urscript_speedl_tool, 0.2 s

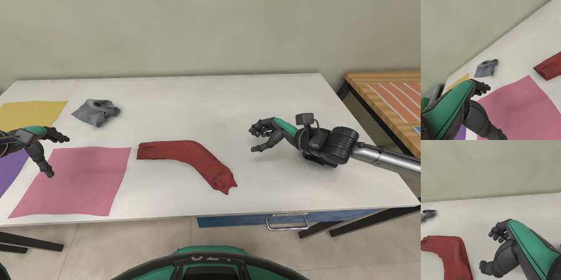R 138 430 335, -70 71 6, 9 1 100, 56, tips 15 11 124, 21 83 125, 4 83 125, -13 83 122, -27 85 109. L -437 421 272, 1 100 0, 18 0 -98, 96, tips 15 12 123, 21 -106 124, 4 -106 125, -12 -107 122, -28 -105 102. Base. Head 0 49. Camera 1359, 0 79 61, 100 0 0

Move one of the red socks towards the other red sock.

speedl(in_tool([0.000, 0.000, 0.000, 0.00, 0.00, 0.00]), a=5) # right
rq_move(105) # right
set_thumb([0.000, 0.000, 0.000]) # right
set_index([0.000, 0.000, 0.000]) # right
set_middle([0.000, 0.000, 0.000]) # right
set_ring([0.000, 0.000, 0.000]) # right
set_little([0.000, 0.000, 0.000]) # right
speedl(in_tool([0.000, 0.000, 0.000, 0.00, 0.00, 0.00]), a=5) # left
rq_move(0) # left
set_thumb([0.000, 0.000, 0.000]) # left
set_index([0.000, 0.000, 0.000]) # left
set_middle([0.000, 0.000, 0.000]) # left
set_ring([0.000, 0.000, 0.000]) # left
set_little([0.000, 0.000, 0.000]) # left
set_base([-0.021, 0.208, 0.08])
set_head([0.00, 0.00])
